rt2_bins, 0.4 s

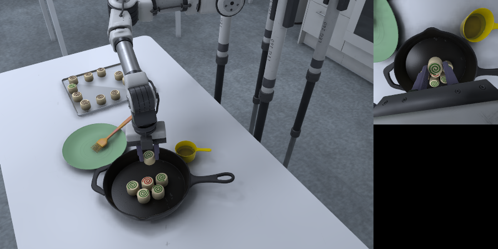R 690 274 842, -1 0 -100, -93 38 1, 36. Base. Camera 921 905 1590, -37 -63 -68, -87 50 0

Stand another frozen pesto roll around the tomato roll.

0 129 132 121 128 128 129 173 128 128 128
